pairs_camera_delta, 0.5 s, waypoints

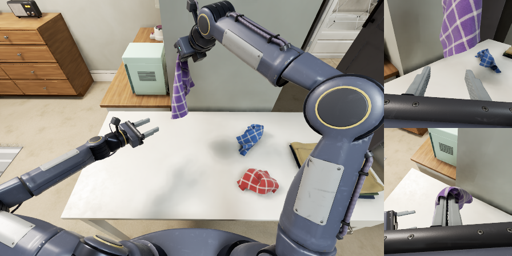R -27 -248 616, -38 1 93, 84 -41 35, 2. L -176 -13 763, 73 -38 57, 67 56 -48, 60. Base. Head 0 49. Camera 1578, 0 -66 -75

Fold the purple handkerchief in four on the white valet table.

R: position x=+0 y=+0 z=+0 rotation rx=+0.0 ry=-0.1 rz=+0.0 grip=-2 | L: position x=+20 y=+17 z=+27 rotation rx=+6.9 ry=-1.1 rz=-11.4
